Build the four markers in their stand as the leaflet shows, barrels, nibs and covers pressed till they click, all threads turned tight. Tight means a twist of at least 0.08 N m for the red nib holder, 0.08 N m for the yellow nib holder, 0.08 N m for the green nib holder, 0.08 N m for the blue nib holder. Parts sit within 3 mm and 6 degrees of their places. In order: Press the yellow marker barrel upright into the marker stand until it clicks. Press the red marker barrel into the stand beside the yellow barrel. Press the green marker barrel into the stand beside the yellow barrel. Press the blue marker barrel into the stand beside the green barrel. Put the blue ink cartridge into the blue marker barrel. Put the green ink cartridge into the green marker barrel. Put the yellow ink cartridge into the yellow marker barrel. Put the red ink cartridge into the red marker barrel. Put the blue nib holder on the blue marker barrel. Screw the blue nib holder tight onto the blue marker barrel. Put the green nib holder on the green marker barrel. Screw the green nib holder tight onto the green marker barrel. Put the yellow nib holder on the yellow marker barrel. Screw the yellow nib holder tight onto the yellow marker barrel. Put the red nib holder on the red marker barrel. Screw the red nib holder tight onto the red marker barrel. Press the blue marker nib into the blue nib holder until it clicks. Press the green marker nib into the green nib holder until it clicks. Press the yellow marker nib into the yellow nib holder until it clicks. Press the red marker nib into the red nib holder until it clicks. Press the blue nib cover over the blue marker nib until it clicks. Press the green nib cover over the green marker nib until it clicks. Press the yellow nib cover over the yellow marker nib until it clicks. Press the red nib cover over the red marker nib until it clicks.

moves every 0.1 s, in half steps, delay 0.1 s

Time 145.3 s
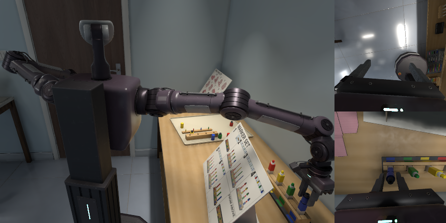C524 R631649389499600500475500597034e559564412 L358655553500600500599500483110e320552499

R499498498499386498500
R497500500499386498500
R499498498500386500500
R499498498500386500500
R499498498502386499500
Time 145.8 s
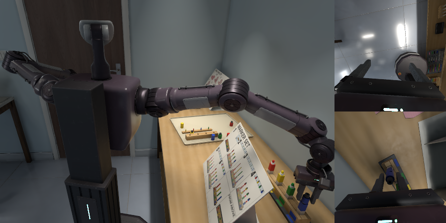C524 R631649389500600500403500522034e557556412 L358655553500600500599500483110e320552499

R499498498502386499500
R497498497500388500500
R497498500500386500500
R497498500500386500500
R499498498502386499500
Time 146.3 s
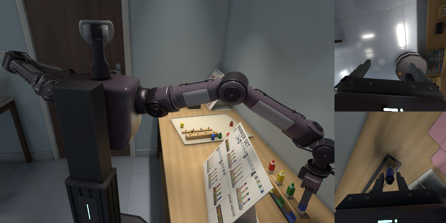C524 R631649389500600500445500417034e557551417 L358655553500600500599500483110e320552499

R499498498502388499500
R499498498502386499500
R499498498500386500500
R499498498500386500500
R499498498500386500500
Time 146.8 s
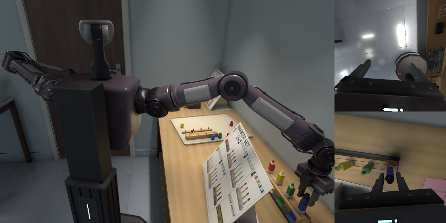C524 R631649389500600500538500408034e559551420 L358655553500600500599500483110e320552499

R499498498502388499500
R497498500503388500500
R497498500500386500500
R499498498500386500500
R497500500501388502480
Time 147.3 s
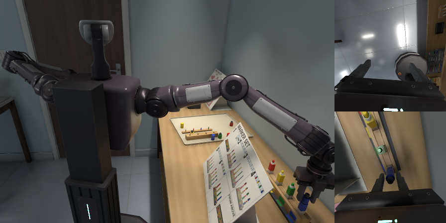C524 R631649389500600499600500503034e562556424 L358655553500600500599500483110e320552499

R497500500501386502500e503512500
R499498498502394499500e500500500
R497496500502434499500
R496498498500486500500
R496498498500546500500
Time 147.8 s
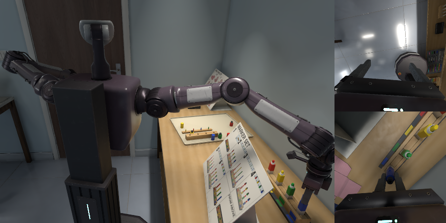C524 R631649389500600500565500576023e562557424 L358655553500600500599500483110e320552499

R497498497500592500500
R499498498500612500500
R499498498500614500500
R499498498500614500500
R499498498500614500500
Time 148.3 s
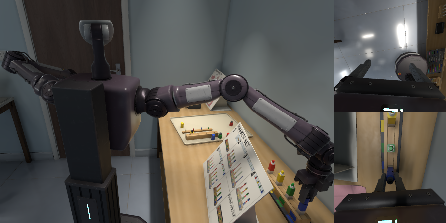C524 R631649389500600500600500495023e560553422 L358655553500600500599500483110e320552499

R497498497500614500500
R497498497500614500500
R497498497499614498500
R499498498497612500500
R499498498498614501500
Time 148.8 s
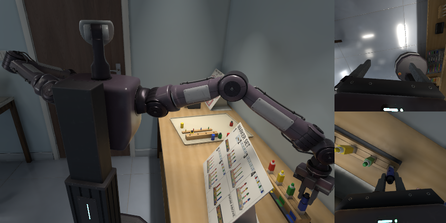C524 R631649390500600500541500409023e558550418 L358655553500600500599500483110e320552499

R499498496500614500500
R499498496500614500500
R497498497498614501500
R497498497497614500500
R497498497497614500500
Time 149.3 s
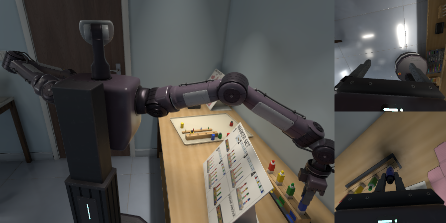C524 R631649390500600501447501415023e557552415 L358655553500600500599500483110e320552499

R497498497500614500500
R497498497500614500500
R497498497498614501500
R497498497498614501500
R497498497498614501500
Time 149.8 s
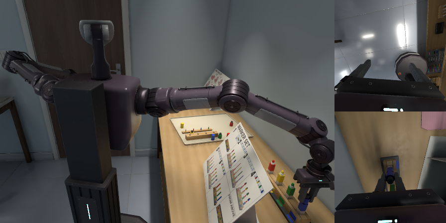C524 R631650390500600500402500519023e557560411 L358655553500600500599500483110e320552499

R497498497500614500500
R497498497500612500500
R497498497500614500511
R497498497498614501500e507516505
R496498498498606501500e503502503
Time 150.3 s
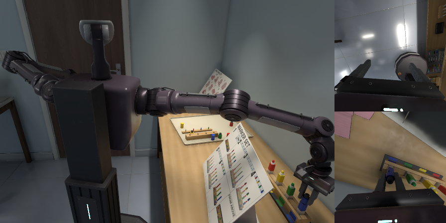C524 R631650389500600501461500592023e559566411 L358655553500600500599500483110e320552499

R496498498500566500500
R499498498500522500500
hold
hold
hold
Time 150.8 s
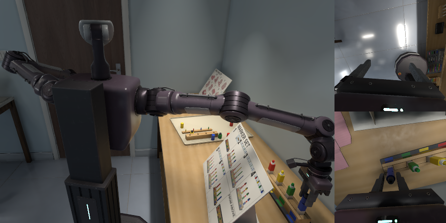C524 R631650389500600500512500599034e560567412 L358655553500600500599500483110e320552499

hold
hold
R497498497500452500500
R499498498500404500500
R497498497500386500500
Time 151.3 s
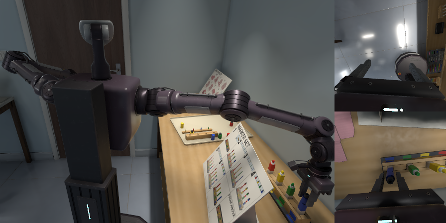C524 R631650389500600500475500597034e559564412 L358655553500600500599500483110e320552499

R496498498502386499500
R497498500502386499500
R499498498500386500500
R499498498500386500500
R499498498502388499500
